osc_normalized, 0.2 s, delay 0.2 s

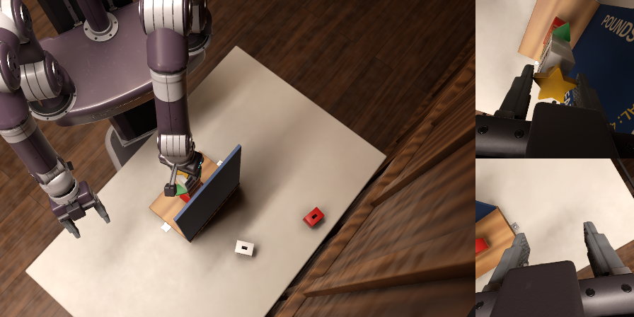R 368 -248 268, 48 0 -88, 0 -100 0, 71. L 360 25 299, 0 1 -100, 77 63 0, 52. Base. Camera 714 -28 1487, -25 15 -96, 47 88 1

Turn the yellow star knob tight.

[0.000, 0.000, 0.000, 0.000, 0.000, 0.000, -0.50, 0.000, 0.000, 0.000, -0.001, 0.000, -0.628, 0.09, 0.000, 0.000, 0.000]
